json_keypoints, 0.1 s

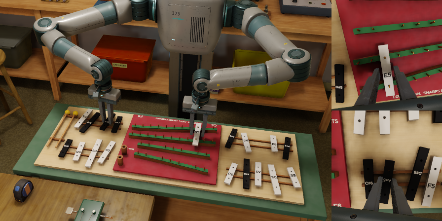R 498 -295 855, 0 0 -100, -17 -99 0, 21. L 528 101 879, -1 0 -100, 0 -100 0, 35. Base. Camera 1650 160 1909, -76 -13 -64, -18 98 1
{"right": {"points": [498.0, -294.5, 975.1, 501.4, -274.5, 855.0, 494.4, -315.2, 855.2]}, "left": {"points": [529.2, 102.0, 998.6, 528.4, 73.8, 878.7, 528.5, 129.2, 878.5]}, "base": [0.0, 0.0, 0.000]}

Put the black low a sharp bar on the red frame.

{"right": {"points": [497.9, -294.6, 998.0, 499.7, -285.1, 877.9, 496.2, -305.3, 878.0]}, "left": {"points": [529.4, 101.7, 1017.8, 528.5, 73.5, 897.9, 528.6, 128.9, 897.6]}, "base": [-0.1, 0.2, 0.000]}
